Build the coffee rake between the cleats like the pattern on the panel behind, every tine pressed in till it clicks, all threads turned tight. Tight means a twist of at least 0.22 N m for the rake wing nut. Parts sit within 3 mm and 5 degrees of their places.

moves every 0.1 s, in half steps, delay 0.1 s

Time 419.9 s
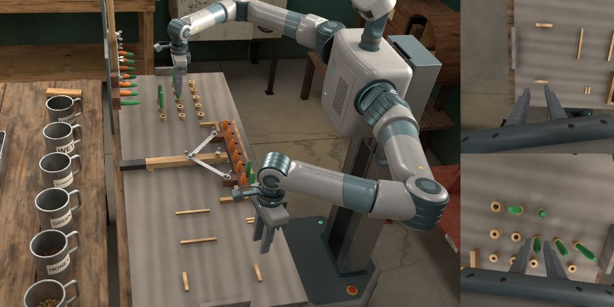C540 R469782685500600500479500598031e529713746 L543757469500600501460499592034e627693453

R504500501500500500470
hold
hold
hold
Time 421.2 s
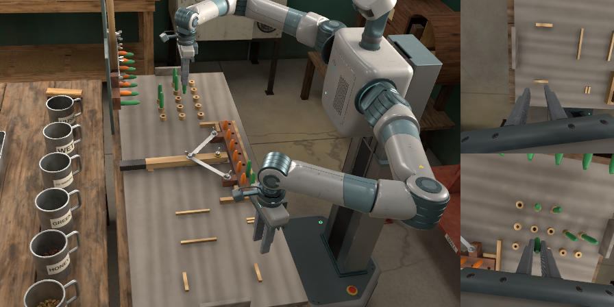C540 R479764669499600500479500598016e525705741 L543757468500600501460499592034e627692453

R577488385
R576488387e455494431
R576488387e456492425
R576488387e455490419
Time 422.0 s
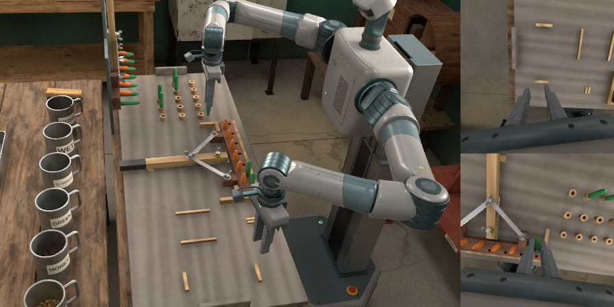C540 R504761630500600500479500598016e511703714 L543757468500600501460499592034e627693453

R576486387
R576488389
R576488389
R576488389e483482375
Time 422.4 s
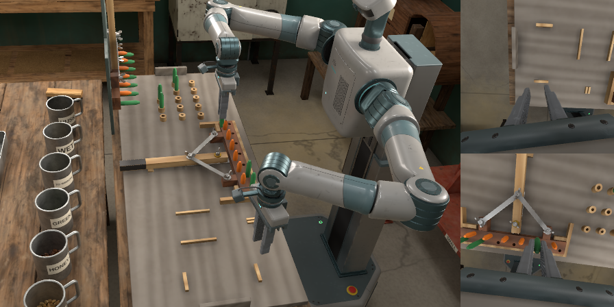C540 R517759611500600500479500598016e505701694 L543757468500600501460499592034e627693453

R576490391e490482370
R573496395
R564514410
R552532426
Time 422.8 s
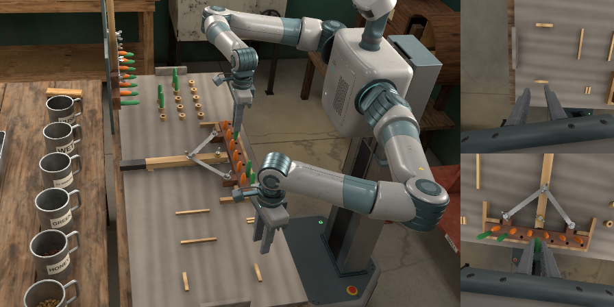C540 R529758592500600500479499598016e504699673 L543757468500600501460499592034e627693453

R540556444
R530564458
R518552477
R510526490
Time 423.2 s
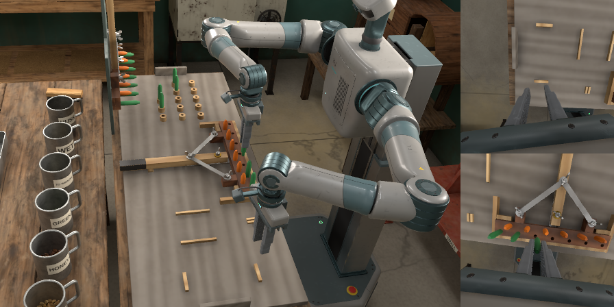C540 R535768584500600500479500598016e505705663 L543757468500600501460499592034e627693453

hold
hold
hold
hold
R501518504
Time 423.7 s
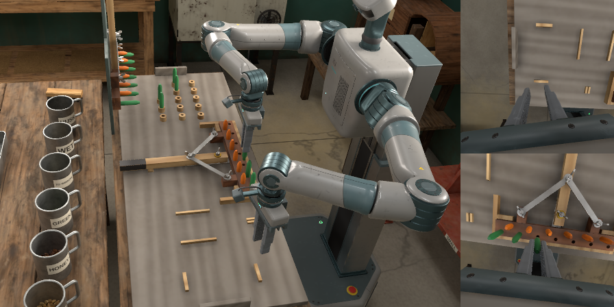C540 R535769583500600500479500598016e505706663 L543757468500600501460499592034e627693453

R503536507
R505544507
R503540505
R502534502
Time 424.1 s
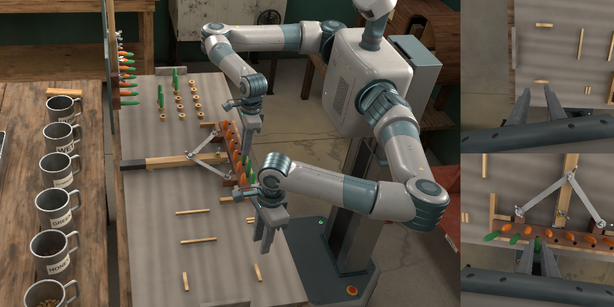C540 R535775584500600500479500598016e505710663 L543757468500600501460499592034e627693453

R502534502
R502536502
R502534502
R502530502
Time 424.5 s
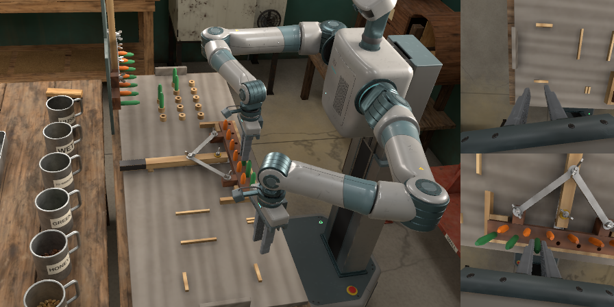C540 R536779584500600500479500598016e505713663 L543757468500600501460499592034e627693453

R502526502
R502512502
R502496502
R502494502
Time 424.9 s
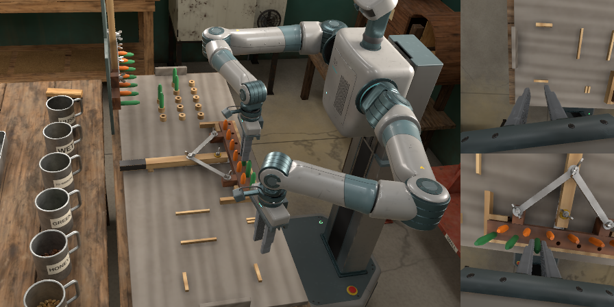C540 R535779584500600500479500598016e505713663 L543758468500600501460499592034e627693453

R502492502
hold
hold
hold
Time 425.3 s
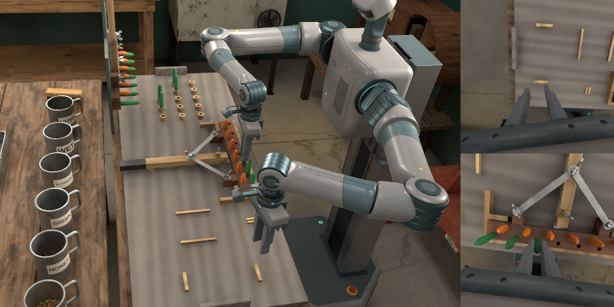C540 R535779584500600500479500598016e505713663 L543757468500600501460499592034e627693453

hold
R502494502500500500515
hold
hold
hold
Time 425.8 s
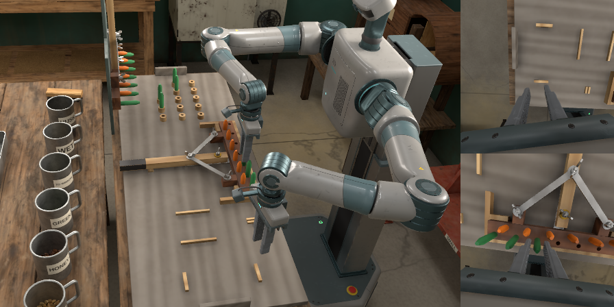C540 R535779584500600500479500598031e505712663 L543757468500600501460499592034e627693453

R502476502
R502434502
R495402507
R486398520
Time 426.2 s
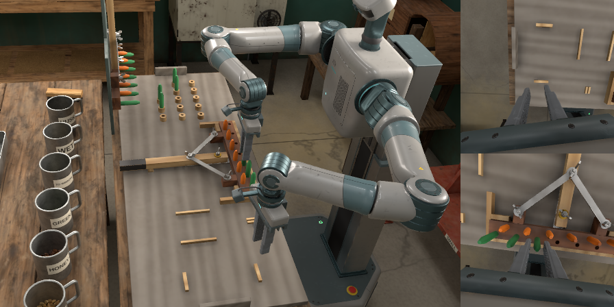C540 R535773584500600500479500598031e505707663 L543757468500600501460499592034e627693453

R467422539
R445454561
R425484580
R415502591
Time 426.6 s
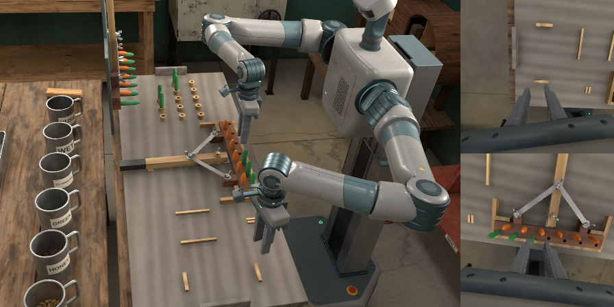C540 R529761590500600500479500598031e504701674 L543757468500600501460499592034e627693453

R410510596
R410512596
R410510596e513508602
R410512596e516508596
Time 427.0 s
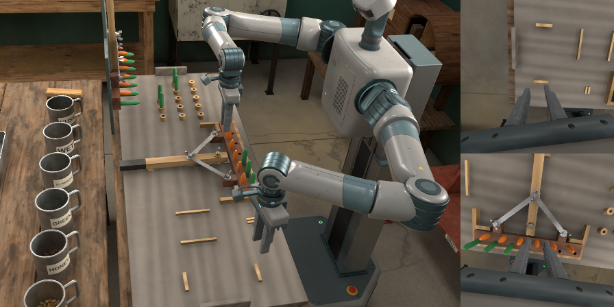C540 R513762606500600500479500598031e505704692 L543757468500600501460499592034e627693453

R410512596e519506591
R408512596
R408512596
R408510596
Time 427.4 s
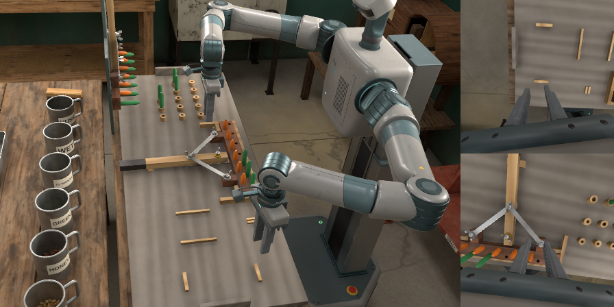C540 R498764622500600500479500598031e508705708 L543757468500600501460499592034e627693453

R410510596
R410510598
R410512598
R408512596
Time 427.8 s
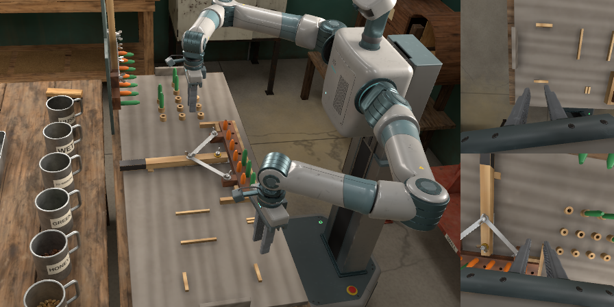C540 R482766638501600500479500598031e512706719 L543757468500600501460499592034e627693453

R408512596
R408510596
R410510596
R410510596
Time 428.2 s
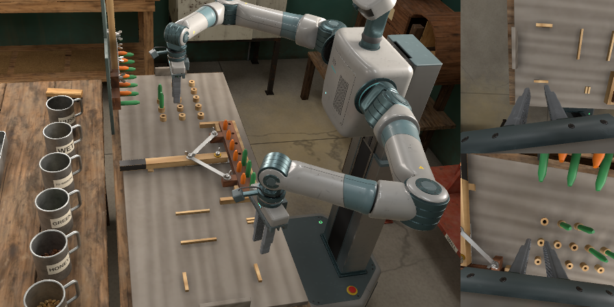C540 R466769654501600500479500598031e515707724 L543757468500600501460499592034e627693453

R425508578
R455504549
R482500521
hold
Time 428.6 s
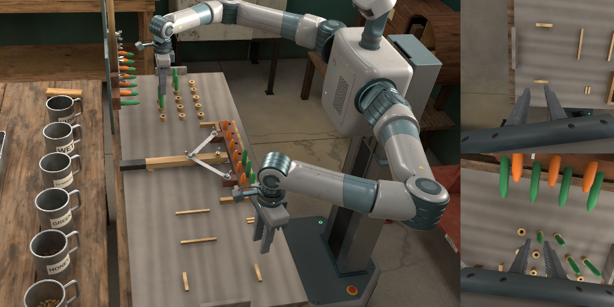C540 R455770666501600500479501598031e515708725 L543757469500600501460499592034e627693453

hold
hold
R502522500
R502544500
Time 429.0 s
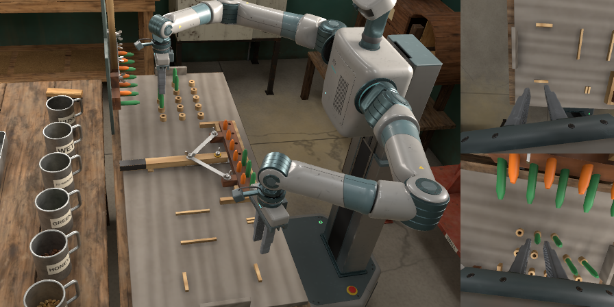C540 R454770666500600500479500598031e516708726 L543757468500600501460499592034e627693453

R502564500
R502564502e501528496
R502546502e497516493
hold
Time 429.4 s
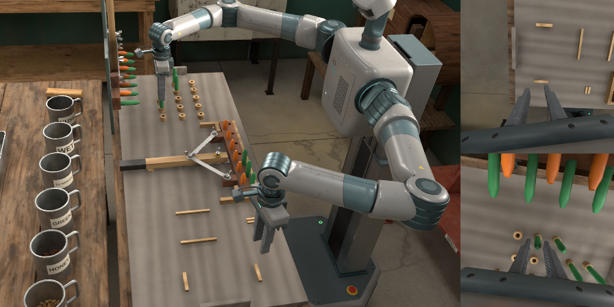C540 R454780666500600500479500598031e516712725 L543757468500600501460499592034e627692453

hold
R502498500500500502470
hold
hold
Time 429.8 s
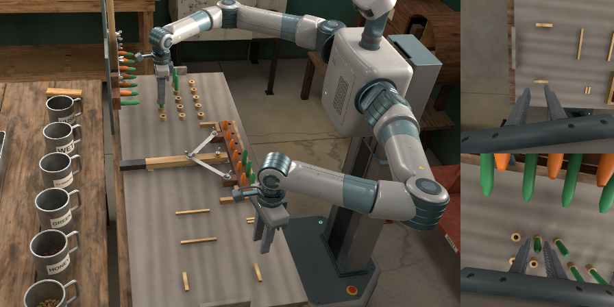C540 R454782666500600500479500598016e516712725 L543757468500600501460499592034e627693453

hold
R502492502
R504454501
R507412497
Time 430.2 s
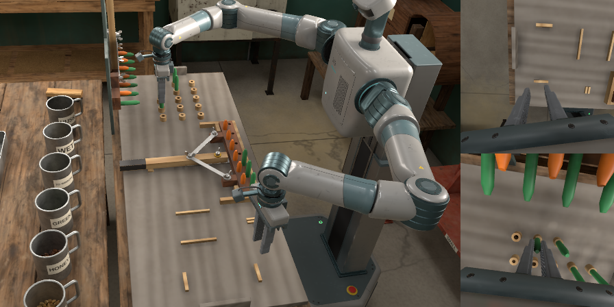C540 R454781666500600500479500598016e516712726 L543757468500600501460499592034e627693453

R526396480
R549410462
R576442438
R595466421
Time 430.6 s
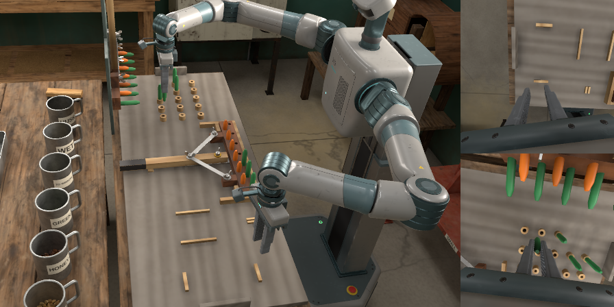C540 R461765660499600500479500598016e516705726 L543757468500600501460499592034e627693453

R605480411
R609486409
R610486407498500498500
R610486407e480490454
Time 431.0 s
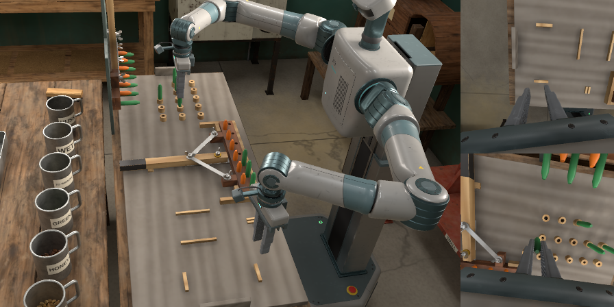C540 R478762645499600500479499598016e514704722 L543757468500600501460499592034e627693453

R610486407
R610486407
R612486406
R611486408
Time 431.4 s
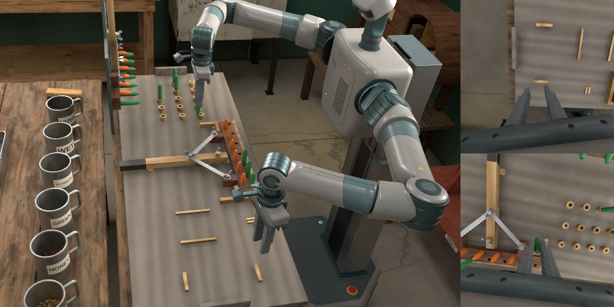C540 R497760629499600500479500598016e510702712 L543757468500600501460499592034e627693453

R611486408
R609486409
R607488411
R604494415
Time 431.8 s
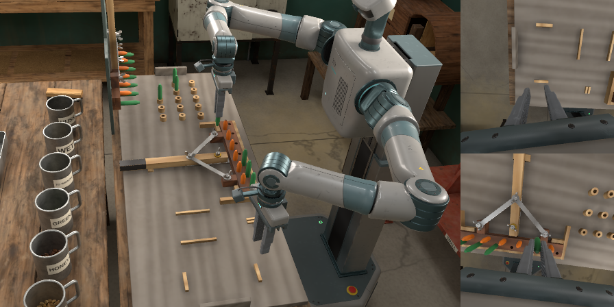C540 R515758613499600500479500598016e506700696 L543757468500600501460499592034e627693453

R592510425e486498404
R578530436 Le494494501
R561554454
R544570467
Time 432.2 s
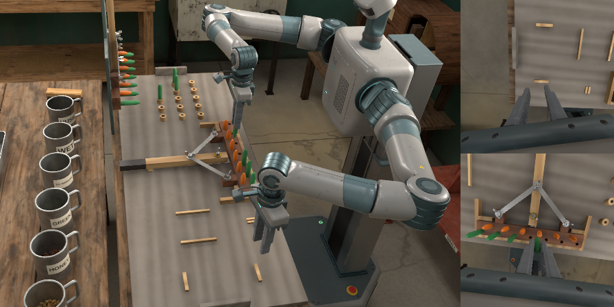C540 R529762601499600500479499598016e504702681 L543758468500600501460499592034e627692453

R526550480
R514528492
hold
hold
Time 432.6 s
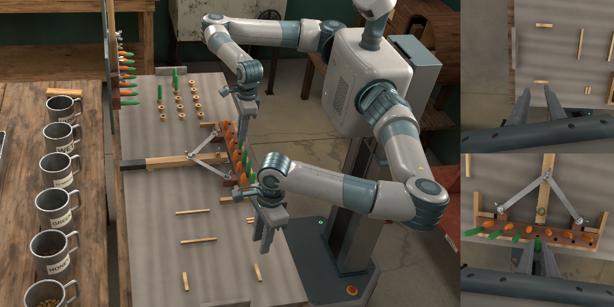C540 R532769598500600500479500598016e504707678 L543757468500600501460499592034e627693453

hold
hold
R501516504
R501532504
R503542507e502526500
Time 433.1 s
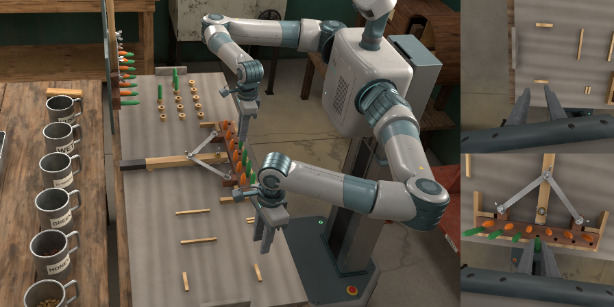C540 R532770598500600500479500598016e504708678 L543757468500600501460499592034e627693453

R503538505e502524500
R502534502e502520500 Le494500501
R502536502e502524498
R502538502e502526498
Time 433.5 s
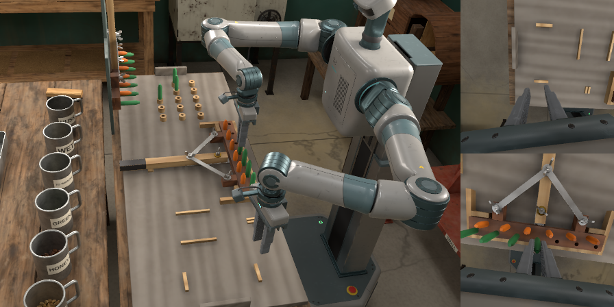C540 R532777598500600500479500598016e504712678 L543757468500600501460499592034e627692453

R502534502e502524498
R502528502
R502524502
R502510502
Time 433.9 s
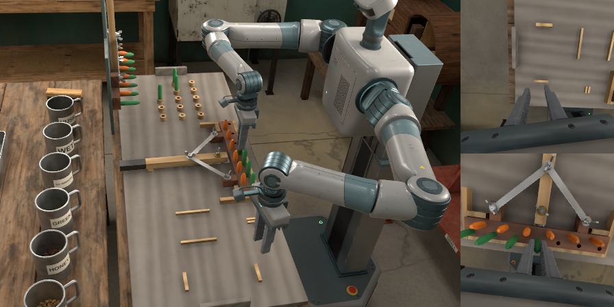C540 R532779599499600500479500598016e504713678 L543757469500600501460499592034e627692453

R502496502
R502492502
hold
hold
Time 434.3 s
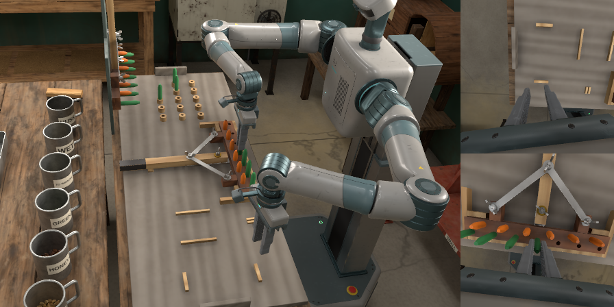C540 R532779599500600500479500598016e504713678 L543758468500600501460499592034e627693453

hold
hold
hold
R502492502500500500515
hold
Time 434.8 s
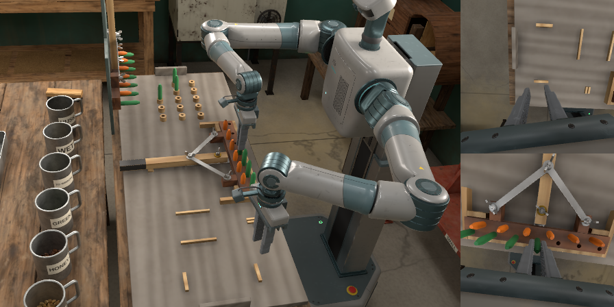C540 R532779599500600500479500598016e504713678 L543757468500600501460499592034e627693453

hold
hold
R502476502
R502432502
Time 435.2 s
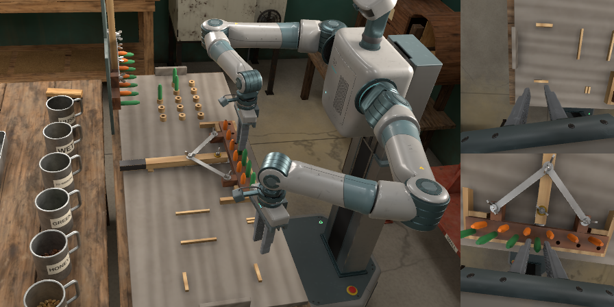C540 R532779598500600500479500598031e504712678 L543757468500600501460499592034e627693453

R496400510
R488396524
R471422550
R454458577
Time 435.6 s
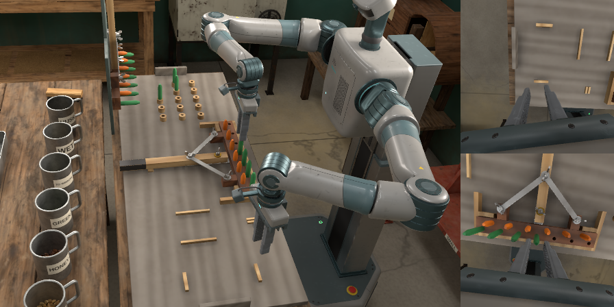C540 R531764600499600500479500598031e504702682 L543757468500600501460499592034e627693453

R438488601
R430504612
R427510617e528508631
R427510615
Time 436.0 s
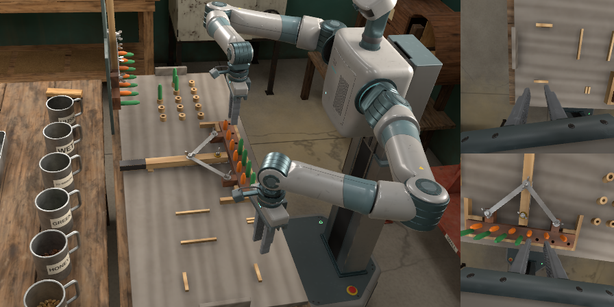C540 R520761616500600500479500598031e507702703 L543757469500600501460499592034e627693453

R427512615
R427512615
R427512617
R426512619
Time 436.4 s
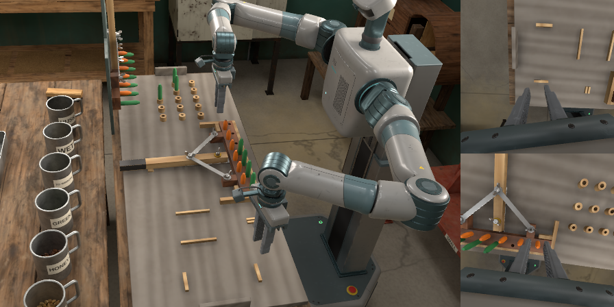C540 R508763635500600500479500598031e514704723 L543757468500600501460499592034e627693453

R426512619
R427510617
R427510615e545502569
R427510615
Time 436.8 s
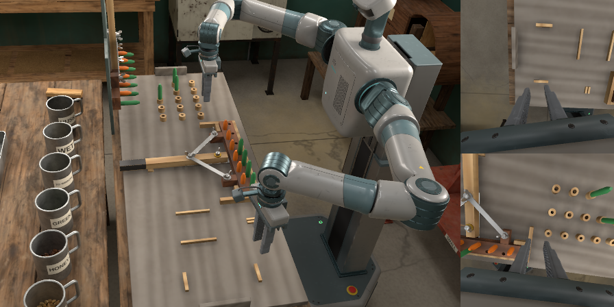C540 R495765655500600500479500598031e523706737 L543757468500600501460499592034e627693453

R427512617
R427512617
R427512617
R427512615
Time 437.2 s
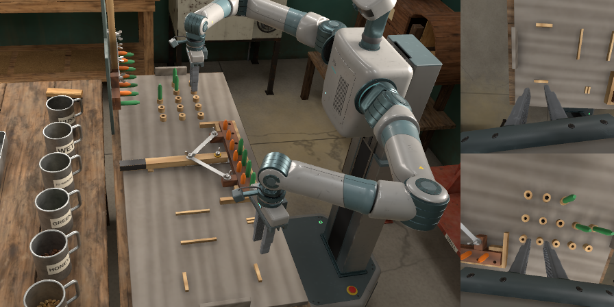C540 R482768675500600500479501598031e530707747 L543757469500600501460499592034e627693453

R427510615
R427510615
R441508595e508498510
R465506561e502496502
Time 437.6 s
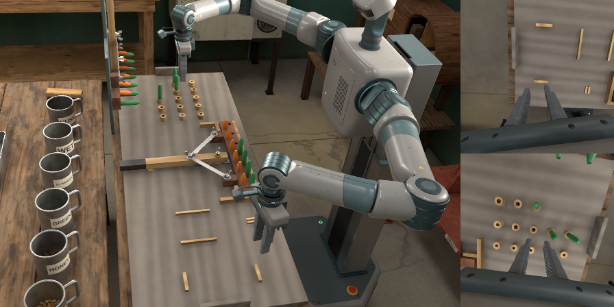C540 R470770694500600499479501598031e534708751 L543757469500600501460499592034e627693453

hold
hold
R502498498
hold
